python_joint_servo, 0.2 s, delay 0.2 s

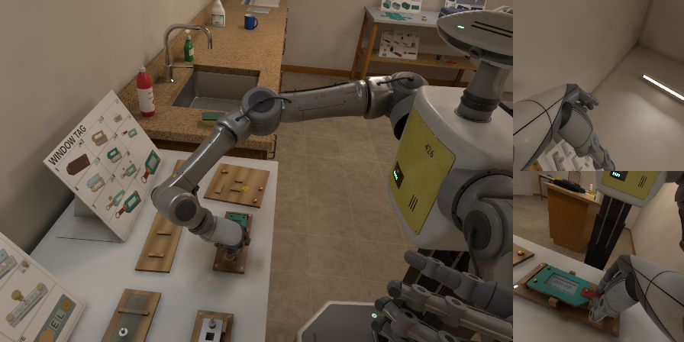R joints 85 14 -103 50 -51 97 59, 535 6 37, -4 -28 -96, -99 13 1, 3, tips 17 37 123, 18 64 124, 7 48 70, -11 46 62. L joints 1 40 79 140 -97 69 -105, 341 427 491, 80 -60 4, -55 -75 -37, 104, tips 9 10 133, 25 -112 135, 7 -113 135, -11 -113 131. Torso joints 737. Base. Camera 508 642 765, -3 -80 -59, -100 -1 6
right.servo_j([1.491, 0.246, -1.791, 0.880, -0.897, 1.699, 1.026])
right.gripper.move(0.003)
right.move_thumb(0.017, 0.037, 0.123)
right.move_index(0.018, 0.064, 0.124)
right.move_middle(0.007, 0.048, 0.070)
right.move_ring(-0.011, 0.046, 0.062)
left.servo_j([0.009, 0.705, 1.385, 2.448, -1.695, 1.205, -1.840])
left.gripper.move(0.104)
left.move_thumb(0.009, 0.010, 0.133)
left.move_index(0.025, -0.112, 0.135)
left.move_middle(0.007, -0.113, 0.135)
left.move_ring(-0.011, -0.113, 0.131)
torso.move(0.737)
base.move(0.000, 0.000, 0.000)

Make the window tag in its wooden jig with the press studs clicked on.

right.gripper.move(0.004)
right.move_thumb(0.017, 0.036, 0.123)
right.move_index(0.019, 0.065, 0.124)
